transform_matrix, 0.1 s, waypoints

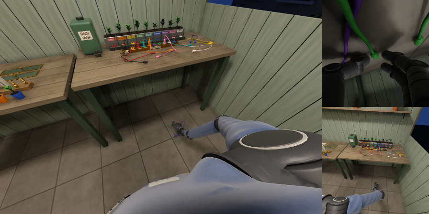R 753 -515 26, 80 -14 -58, 38 86 33, 23, tips 0 -23 176, 15 23 178, -15 23 178. Base. Camera 126 -37 1225, 61 -26 -75, -40 -92 0
matrix: -0.455 0.382 0.805 0.753 0.484 0.864 -0.136 -0.515 -0.747 0.327 -0.578 0.026; gripper: 0.023; thumb: 0.000 -0.023 0.176; index: 0.015 0.023 0.178; middle: -0.015 0.023 0.178
base: 0.000 0.000 0.000

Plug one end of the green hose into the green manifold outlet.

matrix: -0.466 0.376 0.801 0.752 0.472 0.871 -0.134 -0.513 -0.748 0.316 -0.584 0.021; gripper: 0.017; thumb: 0.000 -0.017 0.175; index: 0.015 0.018 0.177; middle: -0.015 0.018 0.176
base: -0.001 0.000 0.000
